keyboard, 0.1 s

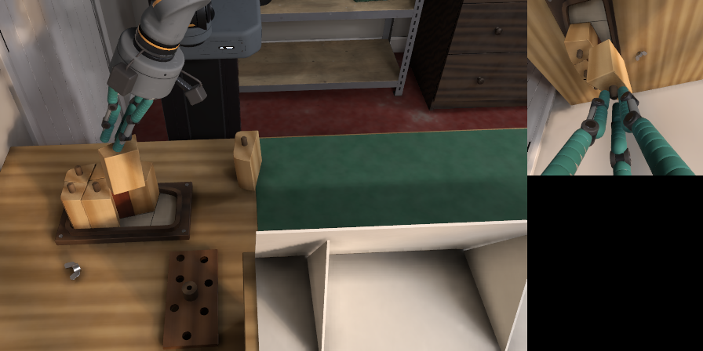R -259 609 667, -47 88 -4, 49 23 -84, 16. Base. Camera 1718, 0 73 69, 100 1 0

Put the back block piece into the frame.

> d1 f22 e5 x16
